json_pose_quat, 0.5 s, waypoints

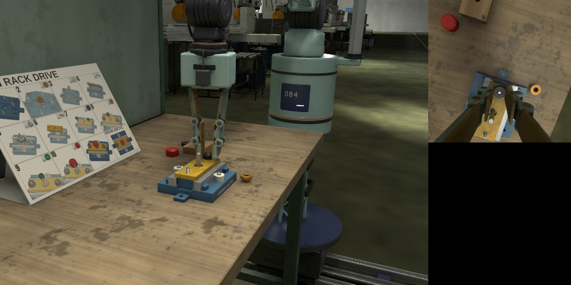R 964 -25 82, 0 0 -100, -18 98 0, 26. Base. Camera 1849 387 401, -87 -39 -30, -41 91 1
{"arm": {"position": [0.964, -0.025, 0.082], "rotation": [0.000, 0.090, -0.996, -0.001], "gripper": 0.026}, "base": [0.000, 0.000, 0.000]}

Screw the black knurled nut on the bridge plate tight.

{"arm": {"position": [0.964, -0.025, 0.083], "rotation": [0.000, 0.091, -0.996, -0.001], "gripper": 0.041}}
